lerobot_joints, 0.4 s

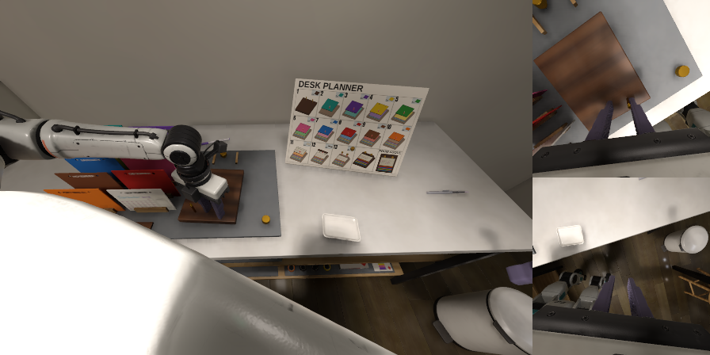R joints 118 74 -104 124 -76 97 -130, 350 -320 1031, 0 0 -100, 0 -100 0, 30. L joints 66 72 -86 131 72 -80 -122, 317 282 847, 0 0 -100, -3 -100 0, 38. Torso joints 380. Base. Head 24 52. Camera 138 30 1343, 57 25 -78, 41 -91 0
{"right_j1.pos": 118.2, "right_j2.pos": 74.2, "right_j3.pos": -103.7, "right_j4.pos": 124.1, "right_j5.pos": -76.3, "right_j6.pos": 96.9, "right_j7.pos": -130.2, "right_grip.pos": 23, "left_j1.pos": 66.1, "left_j2.pos": 72.3, "left_j3.pos": -86.1, "left_j4.pos": 131.3, "left_j5.pos": 72.1, "left_j6.pos": -80.5, "left_j7.pos": -121.7, "left_grip.pos": 30, "t1.pos": 380.0, "forward.pos": 0.0, "left.pos": 0.0, "turn_left.pos": 0.0, "pan.pos": 24.1, "tilt.pos": 51.6}

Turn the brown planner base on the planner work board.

{"right_j1.pos": 118.2, "right_j2.pos": 74.1, "right_j3.pos": -103.7, "right_j4.pos": 124.2, "right_j5.pos": -76.3, "right_j6.pos": 96.9, "right_j7.pos": -130.1, "right_grip.pos": 23, "left_j1.pos": 66.2, "left_j2.pos": 72.2, "left_j3.pos": -86.0, "left_j4.pos": 131.1, "left_j5.pos": 72.3, "left_j6.pos": -80.8, "left_j7.pos": -122.0, "left_grip.pos": 0, "t1.pos": 380.0, "forward.pos": 0.1, "left.pos": 0.0, "turn_left.pos": 0.0, "pan.pos": 24.1, "tilt.pos": 51.5}
